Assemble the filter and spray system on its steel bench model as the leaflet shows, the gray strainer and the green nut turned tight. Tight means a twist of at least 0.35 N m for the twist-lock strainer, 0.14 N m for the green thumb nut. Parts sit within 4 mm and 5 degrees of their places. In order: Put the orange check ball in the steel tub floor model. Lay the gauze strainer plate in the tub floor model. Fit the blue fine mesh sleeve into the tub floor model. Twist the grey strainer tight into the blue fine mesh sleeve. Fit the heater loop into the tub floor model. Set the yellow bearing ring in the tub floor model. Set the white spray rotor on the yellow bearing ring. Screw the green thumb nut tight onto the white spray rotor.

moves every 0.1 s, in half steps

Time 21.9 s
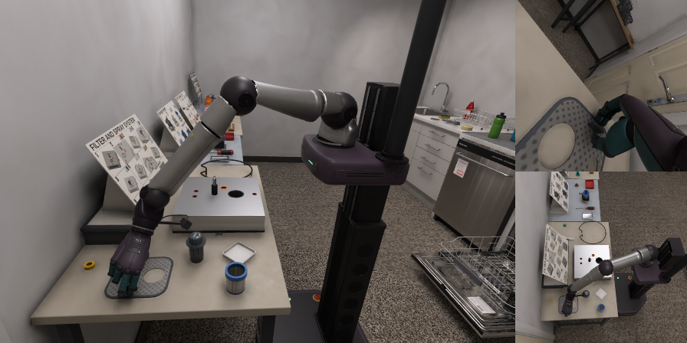C523 R422641381466594497510500401020t515529624i524564626m506564626r490540566l478539560e488524429

Rt500504500i500494500m500495500
Rt500503501i500494500m500494500
Rt500503501i500494500m500495500
Rt500504500i500494500m500494500
Rt500506500i500494500m500494500
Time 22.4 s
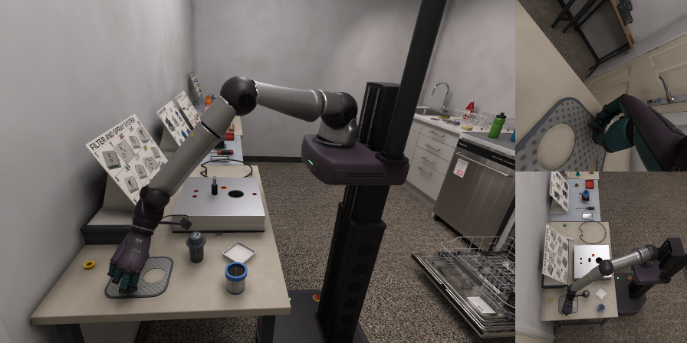C523 R422641381466594497510500401006t515534625i524555626m506556626r490540566l478539560e488524429

Rt500506500i499494500m500494500
Rt500502499i499498499m500498499
Rt501508497i498495498m500497498r500500499l501500499
Rt502516494i498492496m499493496r500500497l501500497
Rt503523491i498492496m499492495
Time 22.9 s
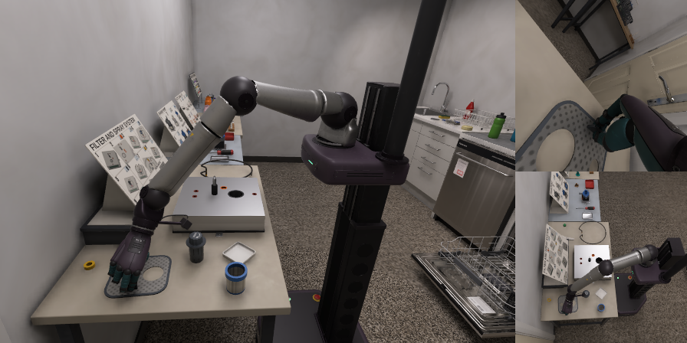C523 R422641381466594497510500401002t514535625i523551626m506552625r491540565l479539559e488524429

R503496503i499494496r500500497l501500497
R503488503t504524491i498493497m499491496r500500497l501500497
R501476502i498491496
R501456502t503522492r499500497l500500498
R502438501i497488495r499500497l500500498
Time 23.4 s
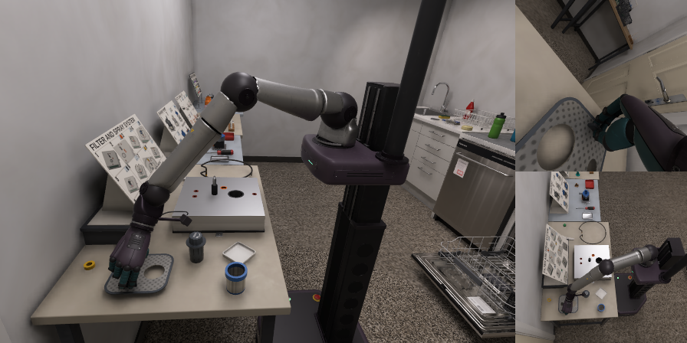C523 R422637381466594497510500401001t515537624i524553626m505552625r490540560l479539554e488522429

R502430501
R502434501t502521492r500501498l500501498
R501454502
hold
Rr500501499l500501499
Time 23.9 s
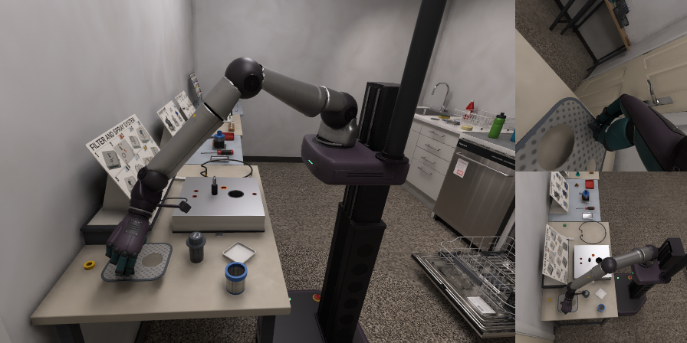C523 R422628381465594497510500401001t515537624i523553626m505552625r490540557l479540552e490513428

hold
R503496503
Rr500502499l500501499
R503492503e498496508
R501464502
R501430502
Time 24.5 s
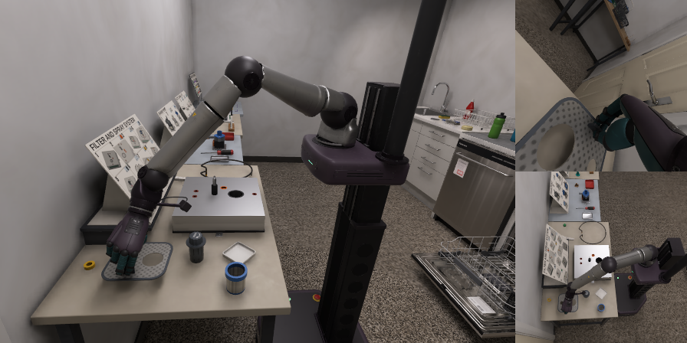C523 R422626381466594497510500401001t515537624i523553626m505552625r490543556l478542550e490512429

R503394505
R509374511
R520368532
R532378557
R548404588
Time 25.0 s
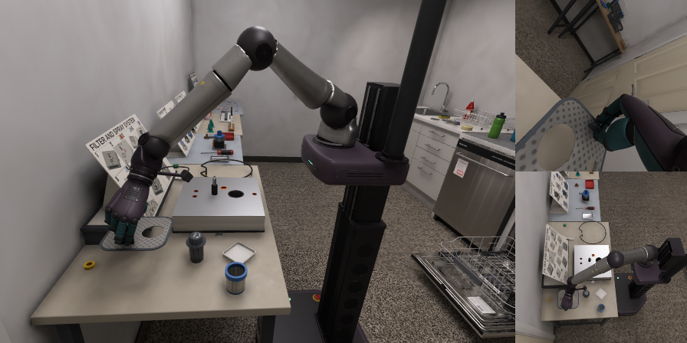C523 R424604385465594496510500401001t515537624i523553626m505552625r490543556l478542550e498494431

R561432610
R569460625502500501500
R572480630
R574492632t501521492e522448570
R575498633
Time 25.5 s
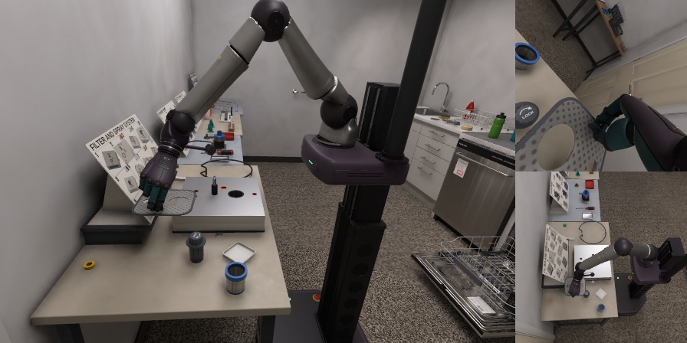C523 R436595408465593497510501401001t514537624i523553626m505552625r490543556l478542550e505478443

R575498633
R575500633502498499500
R575500633
R575500633
R575500635
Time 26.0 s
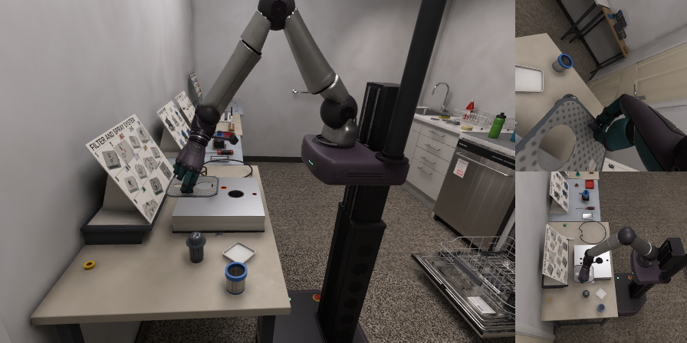C523 R451595434465594497511501401001t514537624i523552626m505552625r490543556l478542550e509471456

R575498635
R575500633
R575502633
R575506633
R571512625
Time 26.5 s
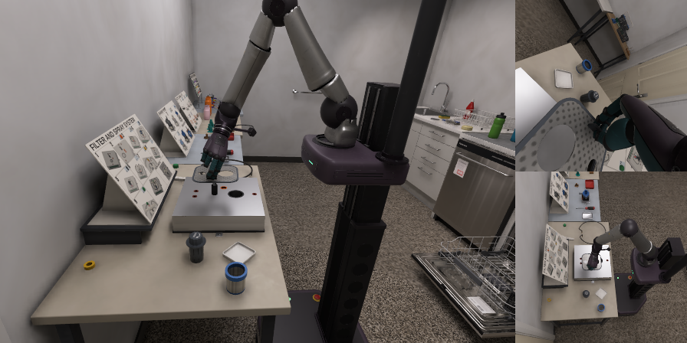C523 R464595458465594497511501401001t514537624i523552626m505552625r490543556l478542550e512468467

R558526599
R540538567
R521534535
R510520515502500501500
hold
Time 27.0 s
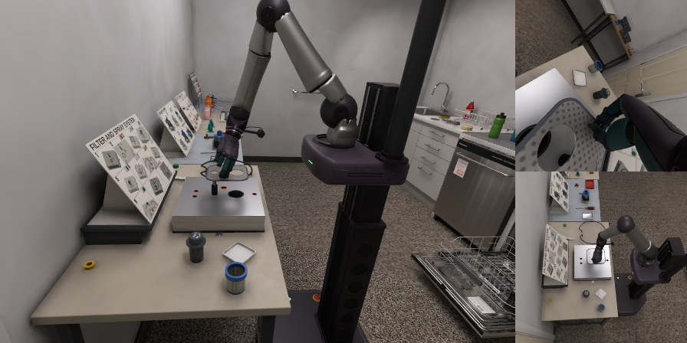C523 R472601475465594497511501401001t514537624i523552626m505552625r490543556l478542550e508471475

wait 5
R502500501
R502500499
hold
hold
R502514501
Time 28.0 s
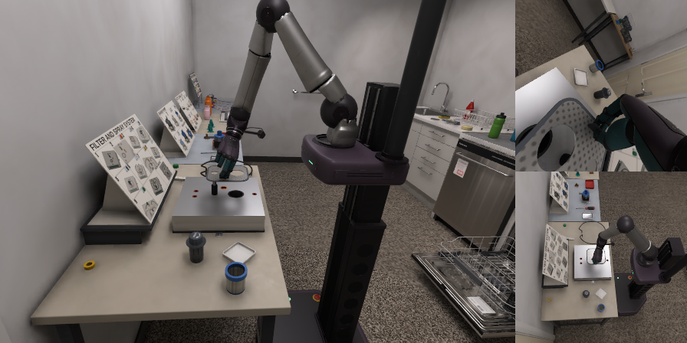C523 R473601475465594498511502401001t514537624i523552626m505552625r490543556l478542550e508471474

R502532501
R501548502499502502500t500521492m500492496
R502556501
R502554501
R502546501500500500500
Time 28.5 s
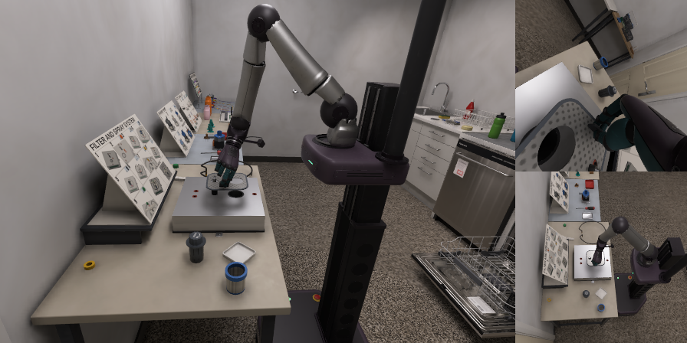C523 R472611475464593498510502401001t514537624i523552626m506552625r490543556l478542550e501478477

R502540501
R502538501
R502542501
R502546501
R502546501
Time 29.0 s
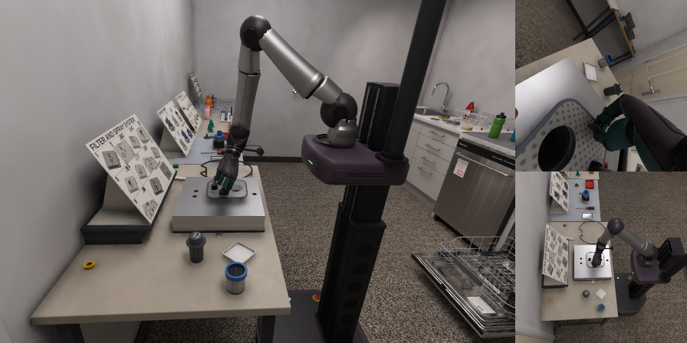C523 R472619475465593498510502401001t513537624i523552626m506553625r490543556l478542550e496485480

R504538501
R502524501
R502512501
hold
hold
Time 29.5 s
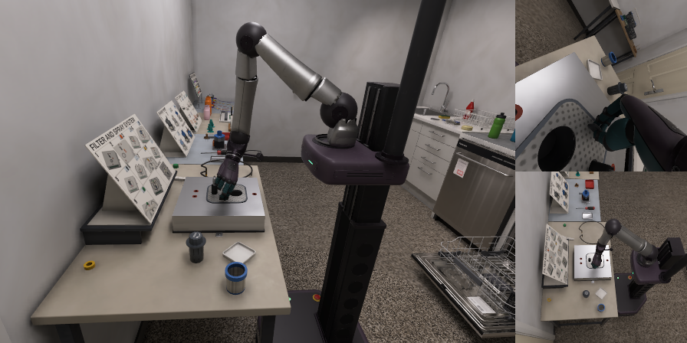C523 R472624475464593498510502401001t513537624i523552626m506553625r490543556l478542550e493489481

hold
Rt501516494i499492497m500494497
Rt500506498i500497499m500498499
Rt500499500i500501500m500501500
Rt500497500i500503500m500503500
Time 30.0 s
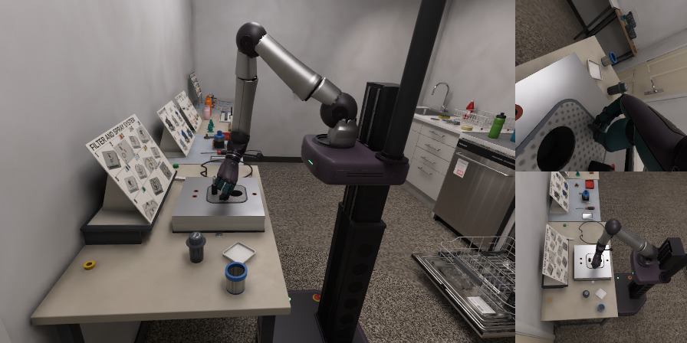C523 R472624475464593498510502401003t514535625i524553626m506553626r490543556l478542550e493489481

Rt500496500i500505500m500505500
Rt501491500i500513500m500511500r500500503l500499503
Rt501494500i500510500m500509500r500499504
Rt501498500r500498507l501498506
Ri500501500r499499504l500499503
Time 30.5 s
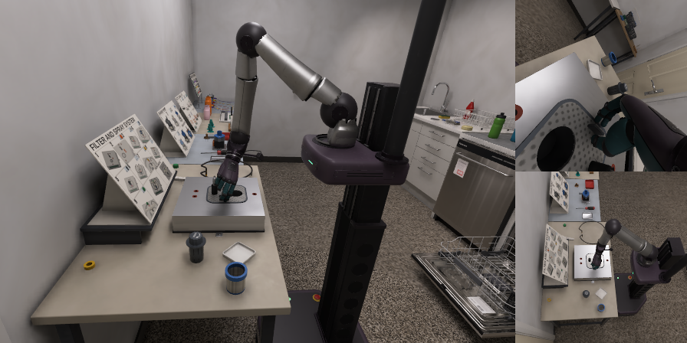C523 R472624475464593498510502401022t515528625i523565626m506564625r490541562l478540555e493489481

Rr499501503
R502498501r500500502l500500502
R502488501r500500502
R502476499
R502454499r500499501l501500502
R502438501r500499501
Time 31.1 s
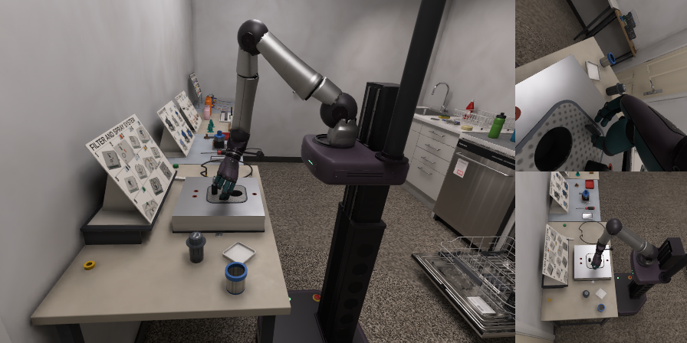C523 R472621475464593498510502401021t515529625i523565626m506565625r490541565l478540558e495487480

R502428501
R502430501r500500501
R502450501
hold
hold
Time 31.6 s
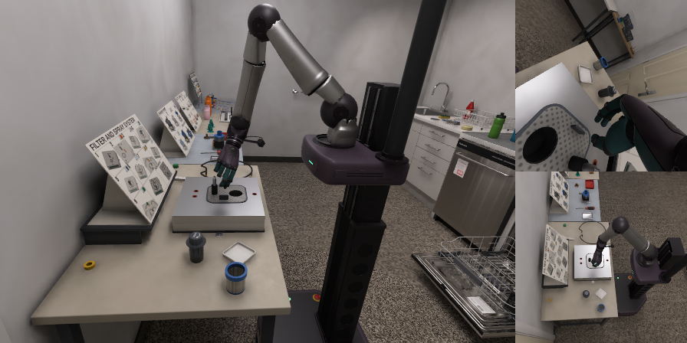C523 R472609475464593498510502401021t515529625i523565626m506565625r490540566l479540559e502477477

R502496501
hold
hold
B499500500
B493499500
B482497500
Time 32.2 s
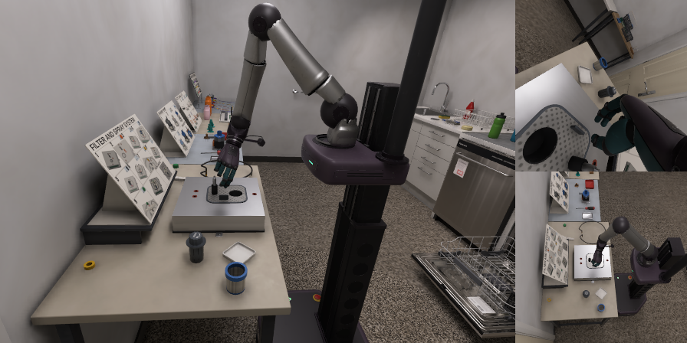C523 R473609475465594498510502401021t515529625i523565626m506565625r490540566l479540559e503477477

B469495500
B457493500
B448492500
B442491500
B440491500
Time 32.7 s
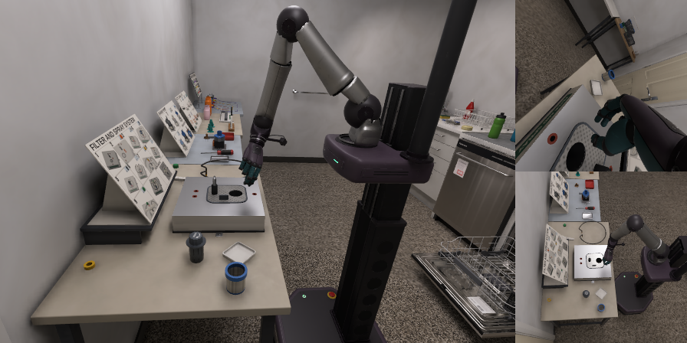C523 R498609481464593498510502401021t515529625i523565626m506565625r490540566l479540559e527477483

B440491500
B443491499
B449492499
B458493500
B468495500
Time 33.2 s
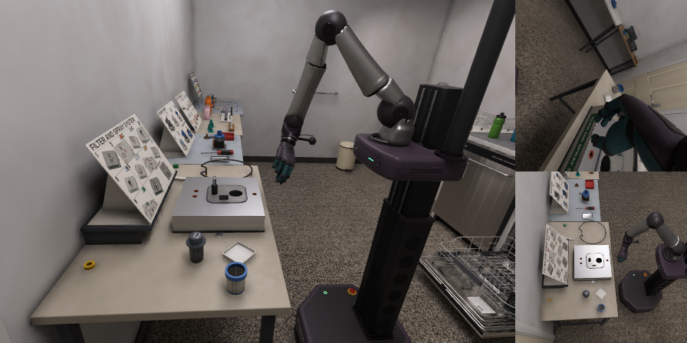C523 R525609488464593498510502401021t515529625i523565626m506565625r490540566l479540559e556477491

B480497500
hold
hold
R493502494501502498500 B500500500
R487502465501510496500t500488500i500512500m501512500
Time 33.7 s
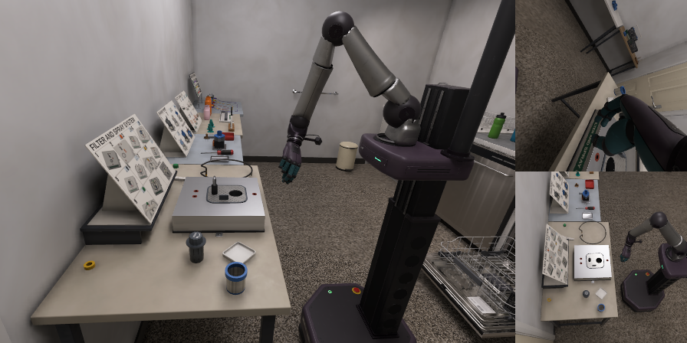C523 R531609489465594498510502401021t515529625i523565626m506565625r490540566l479540559e561477492

R475504431500522494500t500476500i500524500m501524500
R459508391499532489500t500475500i500525500m500525500
R446512365497542487500i500516499
R439512351498546485500
R439512344496548484500
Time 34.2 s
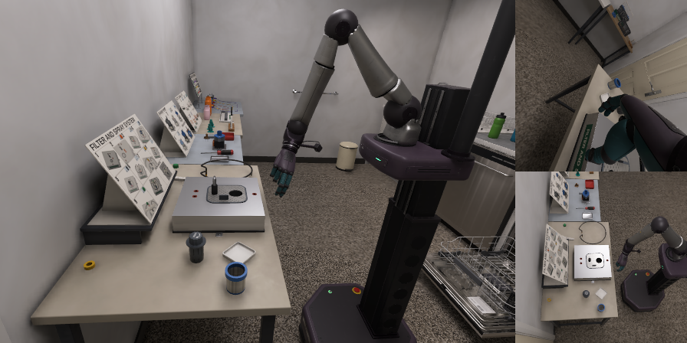C523 R523611470472596505489501401074t515502625i524592626m506592626r490540566l479540559e561477481

R437510344496548484500
R438512342494550484500
R437512344494550486500
R437512344492550485500
R437512344491550487500
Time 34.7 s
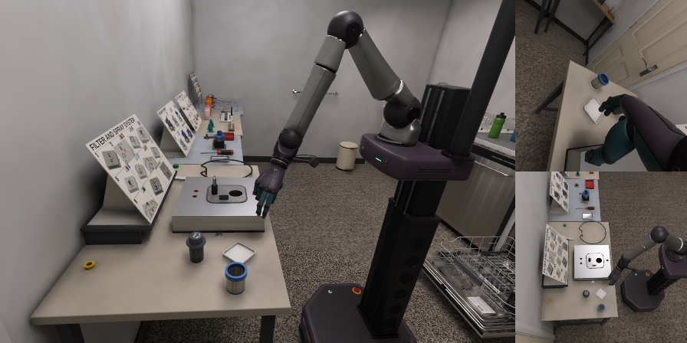C523 R511614439486599509456502410076t515501625i524592625m506592626r490540566l479540559e560480466

R435512343489550487500
R435512343489550489500
R437512346489550489500
R436512348486548490500
R438512350486546492500
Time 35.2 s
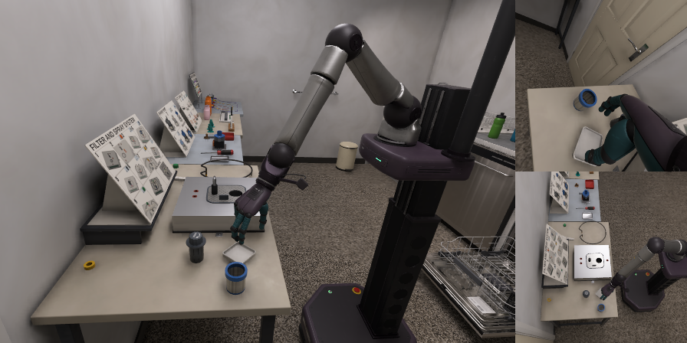C523 R498617407497600505429501430076t515501625i524592625m506592626r490540566l479540559e556490453

R446510371489536495500
R458506397
R474502437496510499500
R488500470
hold
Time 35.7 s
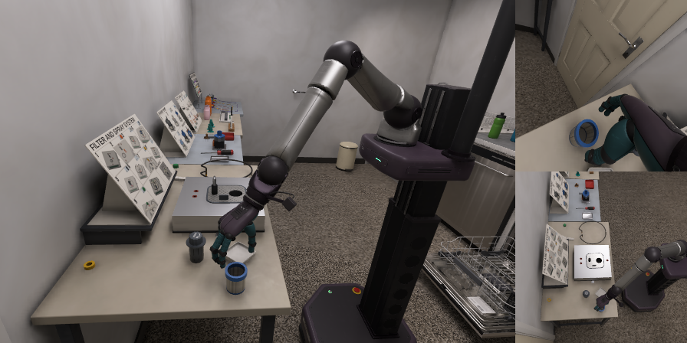C523 R490619388501600500419501442076t515501625i524592625m506592626r490540566l479540559e555500445

hold
R500498500
hold
R501502502
R503518505499502502500
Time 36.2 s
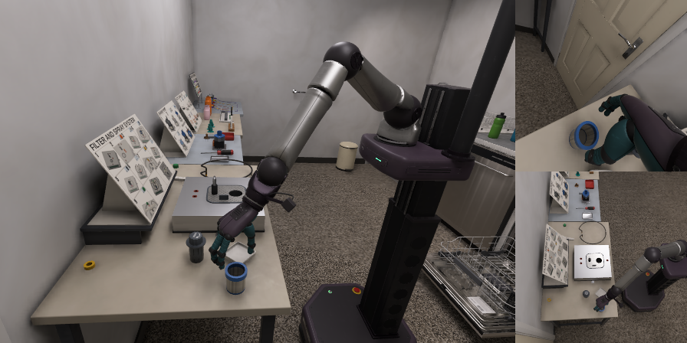C523 R490619387501600500418500442076t515501625i524592625m506592626r490540566l479540559e555501444

R507536506
R507548504
R505550504
R503544503
R503536505
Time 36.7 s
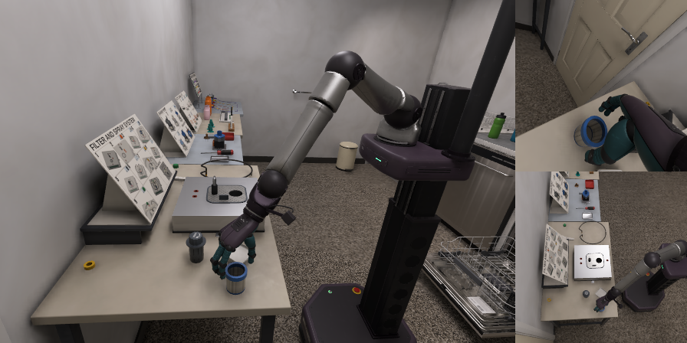C523 R490628388500600500418500443076t515501625i524592625m506592626r490540566l479540559e555506438

R501522502
hold
hold
hold
hold
Rt500503500i500495500m500495500
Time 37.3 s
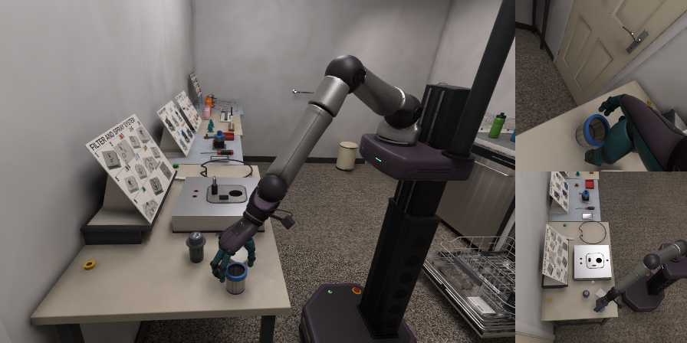C523 R490631388500600500418500443075t515501625i524592625m506592626r490540566l479540559e555508437

hold
Rt500503500i500495500m500495500
Rt500503500i500495500m500495500
Rt500503500i500495500m500495500
Rt500503500i500495500m500495500
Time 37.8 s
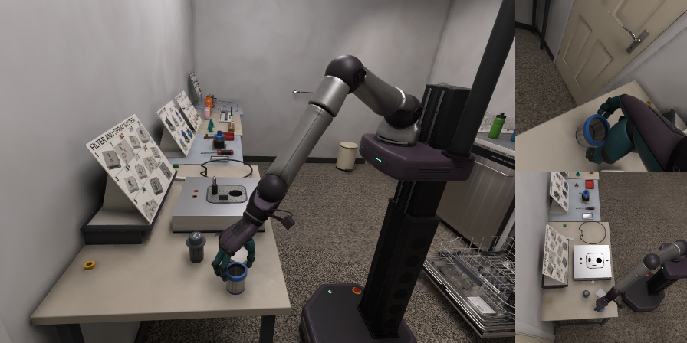C523 R490631388500600500418500443062t515506625i524583625m506583626r490540566l479540559e555508437

Rt500503500i500495500m500495500
Rt500503500i500495500m500495500
Rt500503500i500495500m500495500
Rt500504500i500495500m500495500
Rt500500499i500499500m500499500
Rt500507500i500498500m500497499r500500499l500500499
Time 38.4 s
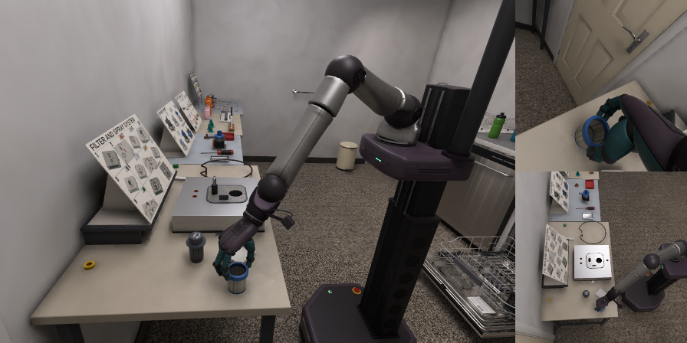C523 R490631388500600500418500443055t515508625i524577625m506577626r490540566l479540559e555508437

Rt501515499i499495499m500494498r500500497l500500497
Rt501519499i499493499m500492498
Ri499492499r500500497
R502490501t501519498i499490499m500490498r500500497l501501498
R502478501l501501498
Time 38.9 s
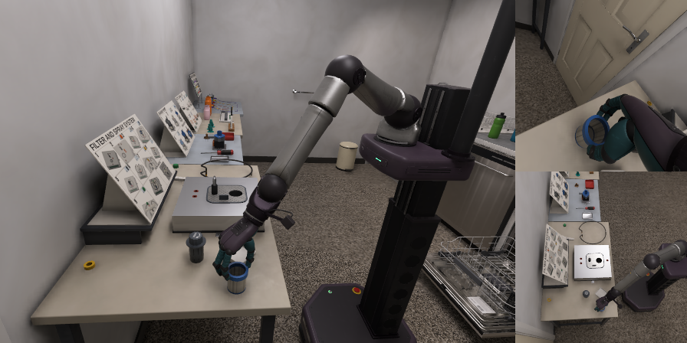C523 R490630388500600500418500443052t515510625i523577625m506577625r490540562l479540556e555508437

R501456502r500500497l501501498
R501438502l500500498
R501430502r500501497l500500498
R503434503
R503454503r500501498l500501498
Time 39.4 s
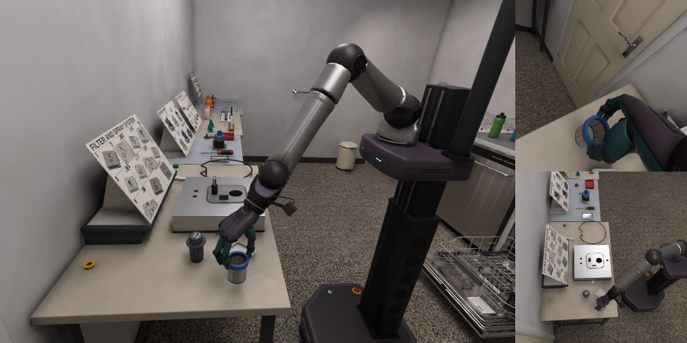C523 R490620388500600500418500443052t515510625i523577626m506577626r490541558l479541553e556500441

hold
R501488502
Rr499501499
hold
hold
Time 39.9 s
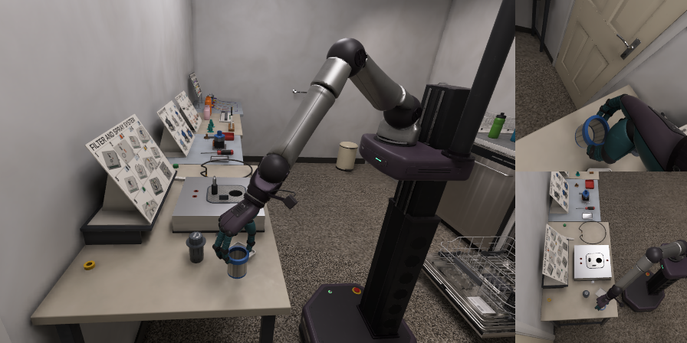C523 R490617388500600500418500443052t515510625i523577626m506577626r490542556l478542551e556498443

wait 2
R500478531500502500500
R497454563500504500500
R494428598499508502500
R492414620500510500500
R492410635500512500500
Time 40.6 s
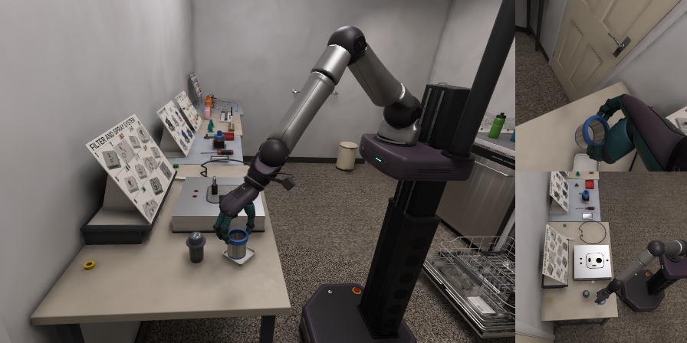C523 R489608400499600500416499446052t515510625i523577626m506576626r490542556l478542551e558489452

R492414643500512500500
R492432651500512500500
R490450657500512500500t500519498r500501499
R490470663500512500500
R489484667498512499500
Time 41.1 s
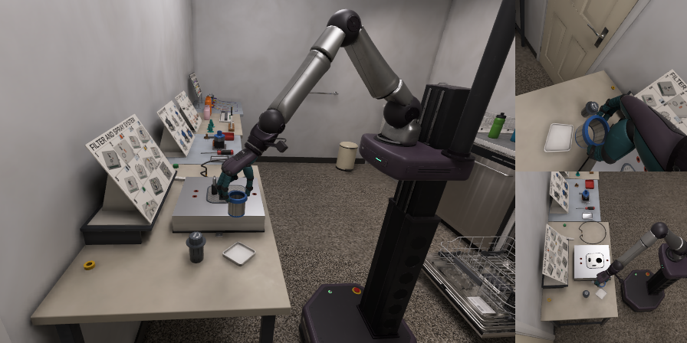C523 R486595430499600500412499453052t515510625i523577626m506577626r490543556l478542551e560478476

R489498669498510499500
R489506669498512499500
R489520667500512500500
R490534663500512500500
R491546659500512500500
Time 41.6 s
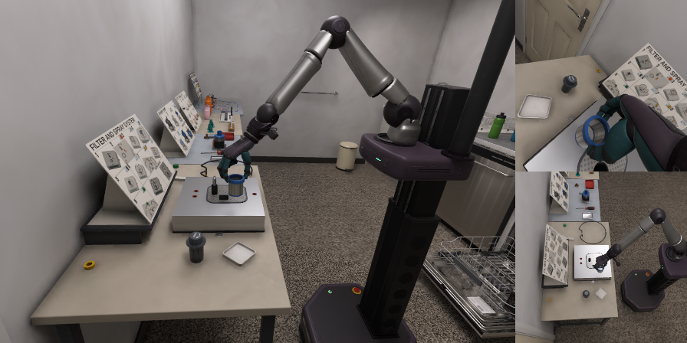C523 R483597463499600499408499460052t515510625i523577626m506577626r490543556l478542551e561480503

R491552655498512499500e507564633
R493548633e512566624
R494540606e513562605
R497524565e511542567
R499512535e505524535
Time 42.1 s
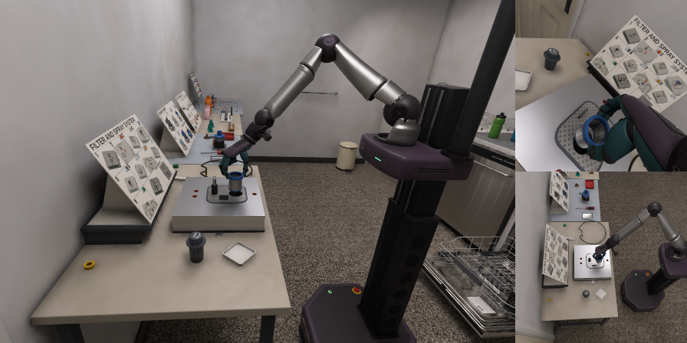C523 R481606488500600498406499465052t515510625i523577626m506577626r490543556l478542551e563491525

Re503510513
hold
hold
hold
R502502507489502495500e518548563
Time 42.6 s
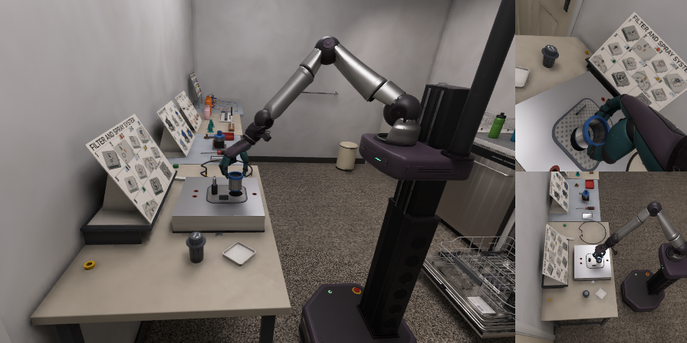C523 R481607489500600498406499465052t515510625i523577626m506577626r490543556l478542551e563492527

R502506515477502492500
R499510525466502487500
R495512526462500487500
R494514521469500492500
R497516512479500494500
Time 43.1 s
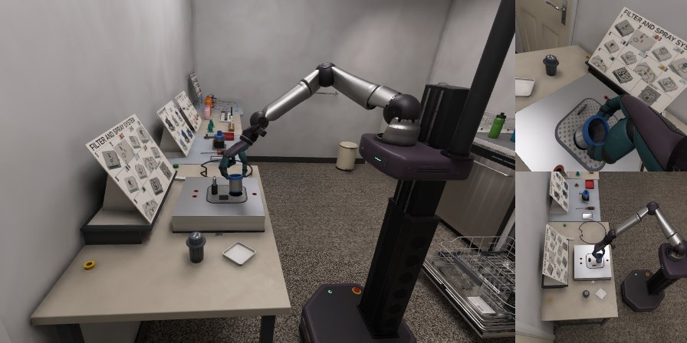C523 R481610493507597478406500466052t515510625i523577626m506577626r490543556l478542551e571514548

R500514506
R501512504
R500510506
R500508508
R501506502505500504500
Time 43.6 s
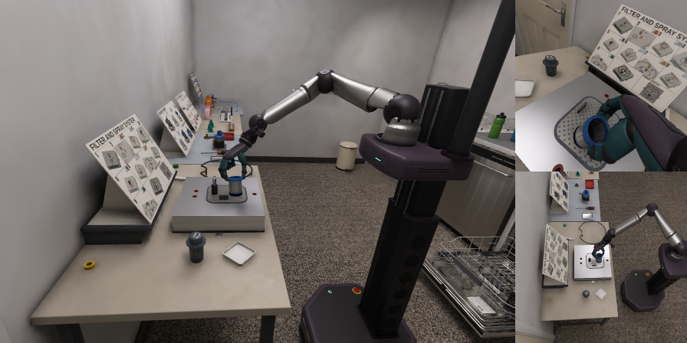C523 R480612494508597475406499466052t515510625i523577626m506577626r490543556l478542551e572521551

R504504495511500505500
R506506485521500508500
R508506479528500510500
R511510474534500511500
R511510474534500511500
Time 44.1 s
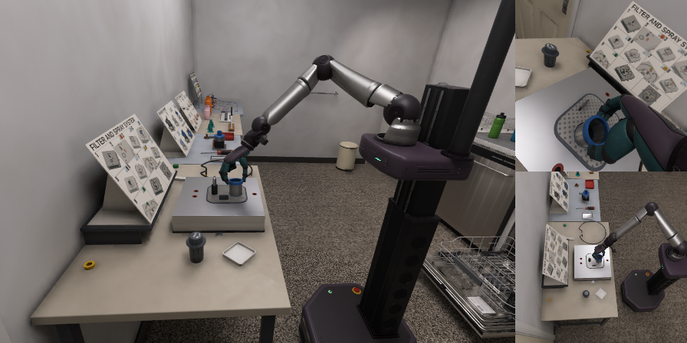C523 R481615491503600491406500466052t515510625i523577626m506577626r490543556l478542551e565508540

R509510482524500511500
R507512489
R505522495
R505532497502500501500
R504536499
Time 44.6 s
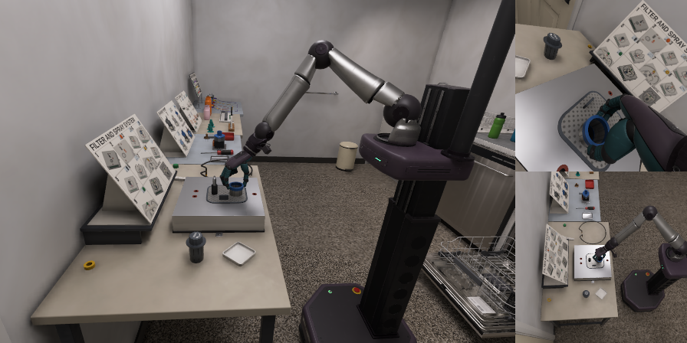C523 R482619489499600499406499466052t515510625i523577626m506577626r490543556l478542551e557496521

R502536499
R502528499
R502520501
R502512501
hold
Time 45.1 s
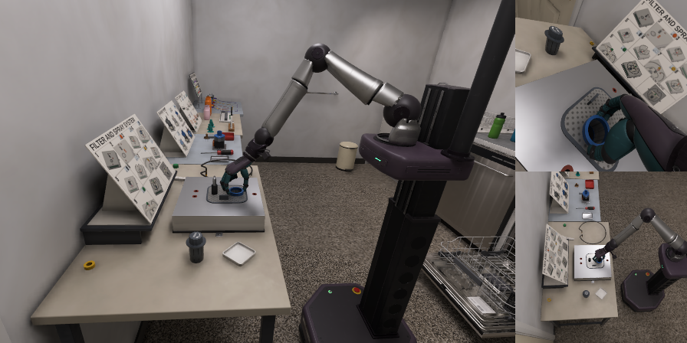C523 R482624489500600499406499466052t515510625i523577626m506577626r490543556l478542551e554499518

hold
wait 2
Rt501509499i500495499m500495499
Rt500501500i500499500m500499500
Rt500498500i500502500m500502500
Rt500497500i500505500m500505500
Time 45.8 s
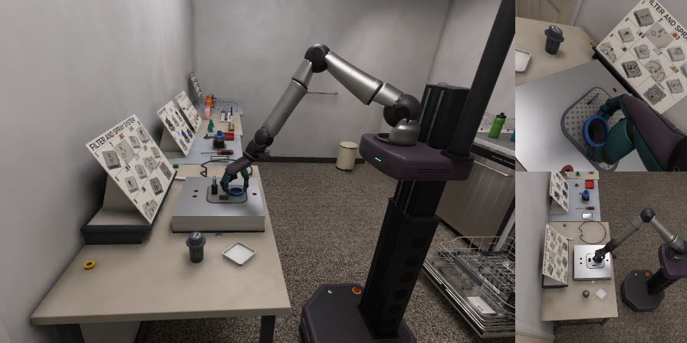C523 R482625489499600499406499466056t514508624i524578626m506578626r490543556l478542551e554499518

Rt500493500i500512500m500512500r500499502l500499502
Ri500510500r501497503l500498504
Rt500499500i500506500r500498506l500499503
Rm500501500r500499504l501499505
R502494499t500503500
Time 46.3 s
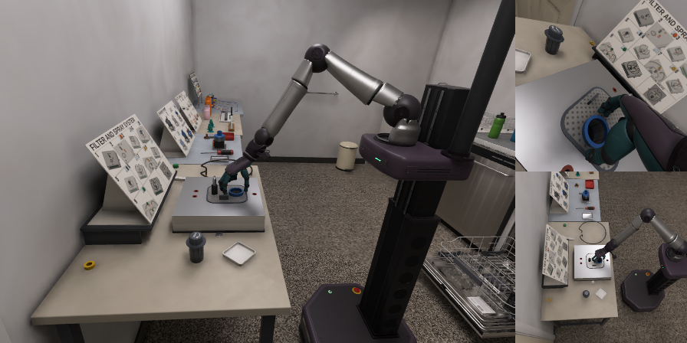C523 R482625489499600499406499466070t515504624i524589626m506589626r490540562l478540556e554499518

R502484499r500500502l501499504
R502464501r500500502l500500502
R502444501r500500502
R502432501r500500502l500500501
R502426499r500500502
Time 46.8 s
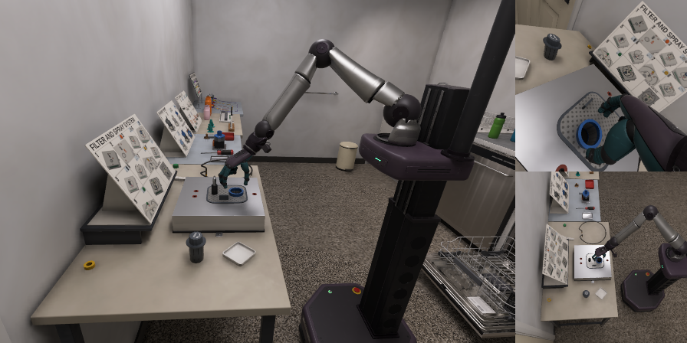C523 R482616489499600499406499466069t515505624i524589626m506588626r490540565l478539559e557495521

R504438499
R502460501r500500501
hold
hold
hold
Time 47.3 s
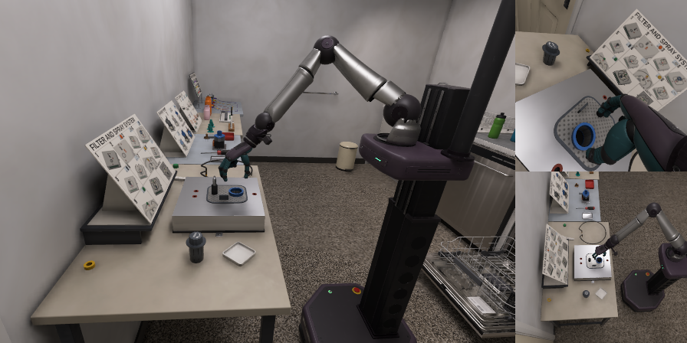C523 R482610489499600499406499466069t515505624i524589626m506588626r490540566l478539560e562492524

hold
R493498467t500504500i500496500m500495500
R480498430
R466498389t500504500i500496500m500495499
R458498366t501500500i500501500m501499499
R453498352t501505500i500498500m500497499r500500499l500500499
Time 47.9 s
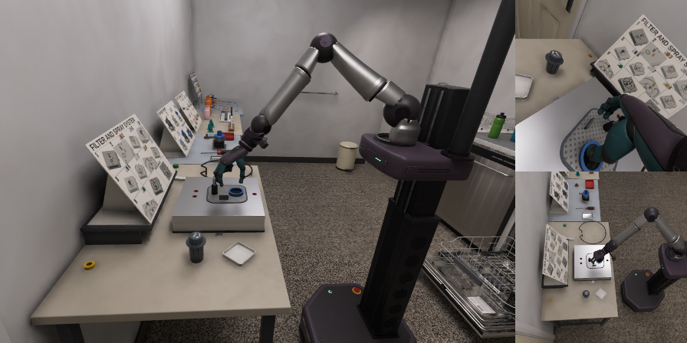C523 R478610475500600499406500466060t515509624i524585626m506583625r490540566l478539560e555491510

R453496348502500501500t500503500i500497500m500499500r500500501l501500500
R453496346t500506500m500497500r500500499l501500499e462522375
R453498346t499500500i500501500m500500501r500500501l501500500e467532387
R453500348t500499500i500500499m500501500e469542394
R453502348500500500500e471552401
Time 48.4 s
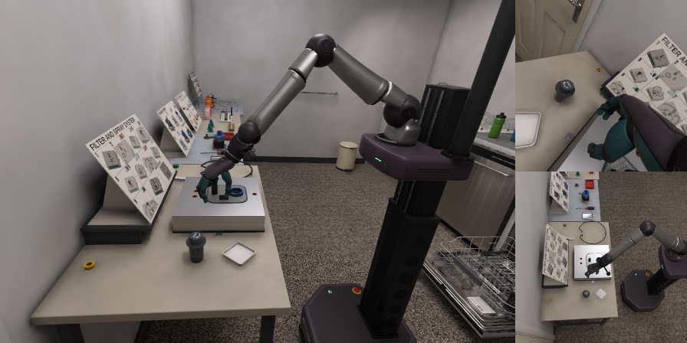C523 R469610448500600500406500466054t515513625i524583626m506581625r490540566l479539559e548494485

R453506348i500499500
R453510352
R460510373
R470508398
R484504438
